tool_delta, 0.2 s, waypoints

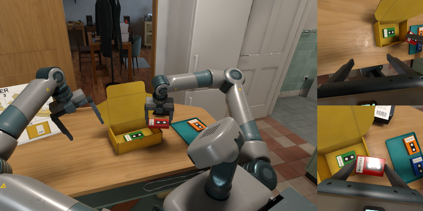R 28 604 898, 1 95 31, 100 -1 0, 107. L -280 521 704, 30 94 16, 84 -34 42, 128. Base. Camera 1631, 2 49 87, 100 -5 0

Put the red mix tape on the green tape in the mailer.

R505413502513501464490 L500500500500500500500 B500500500
